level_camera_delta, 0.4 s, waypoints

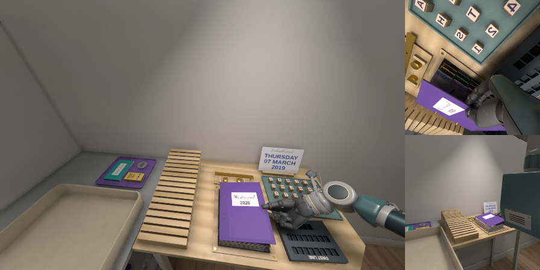R 230 499 270, -98 14 14, 13 99 -3, 0, tips 15 40 124, 24 52 125, 6 53 125, -10 43 56, -22 42 51. Base. Camera 580, 0 55 84, 100 0 0

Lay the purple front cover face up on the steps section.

R499504500497506487500t503522491i497489495m500491495r500500500l501500500 B500500500
